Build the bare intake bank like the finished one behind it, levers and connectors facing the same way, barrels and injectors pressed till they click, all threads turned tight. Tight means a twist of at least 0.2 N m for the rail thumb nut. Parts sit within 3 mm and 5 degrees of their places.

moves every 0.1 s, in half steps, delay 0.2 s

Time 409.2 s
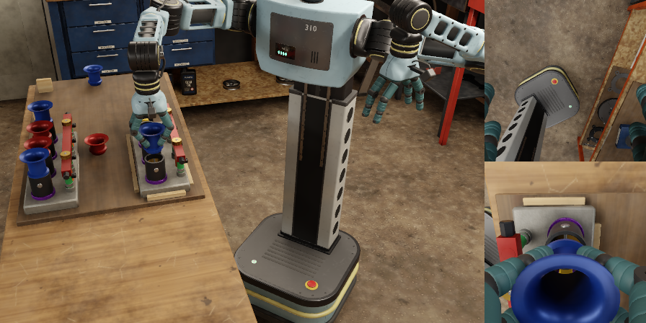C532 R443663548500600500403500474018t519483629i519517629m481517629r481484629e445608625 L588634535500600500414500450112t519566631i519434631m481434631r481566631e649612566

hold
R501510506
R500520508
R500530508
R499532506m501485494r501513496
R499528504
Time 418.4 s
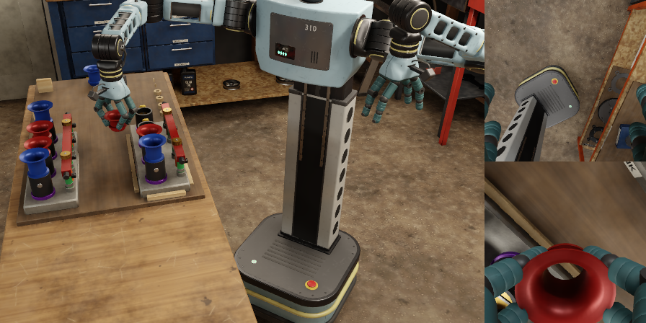C532 R415672591499600499405499532026t519480629i519521629m481521629r481478630e427612668 L587634535500600500414500450112t519566631i519434631m481434631r481566631e649612566

R573470501502428498500
R553490503502448498500
R535502501500466498500
hold
R508504502
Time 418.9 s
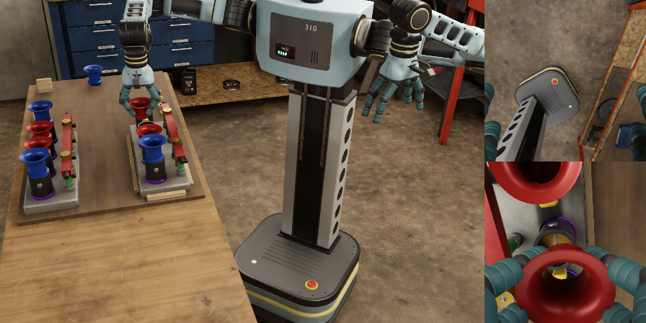C532 R430665591499600500402499479026t519480629i519521629m481521629r481478630e428610668 L588634535500600500414500450112t519566631i519434631m481434631r481566631e649612566

hold
hold
hold
R499510504
R499520504
R499530504
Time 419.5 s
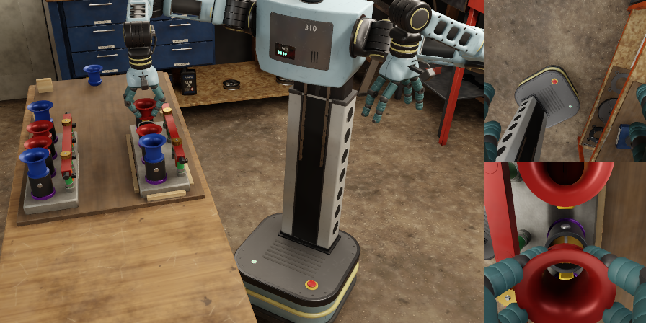C532 R432666591500600500403500474026t519480629i519521629m481521629r481478630e428610668 L587634535500600500414500450112t519566631i519434631m481434631r481566631e649612566

R501532504
R502528502
R502524502
R500520502
R500516502
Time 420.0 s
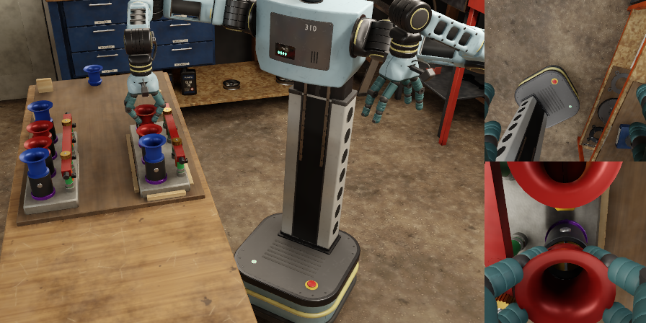C532 R432672591500600500403500474026t519480629i519521629m481521629r481478630e427612668 L587634535500600500414500450112t519566631i519434631m481434631r481566631e649612566

R500512502
hold
hold
R502500502t500507498i500489497m500488497r500512497
Rt500502499i500496499m500496499r500504499
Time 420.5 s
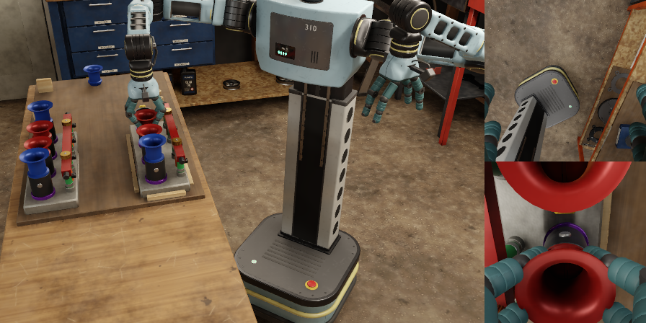C532 R432674591500600500403500474026t519479629i519521629m481521629r481478629e427613668 L588634535500600500414500450112t519566631i519434631m481434631r481566631e649612566

R502498502t500499500i500501500m500501500r500499500
Rt500497500i500503500m500503500r500497500
R502496502t500495500i500505500m500505500r500495500
R500494502t500481501i500519501m500518501r500482501
Rt500475501i500525501m500525501r500476501
R500494502t500482501i500518501m500518501r500483501
Rt500493500i500508500m500509500r500492500
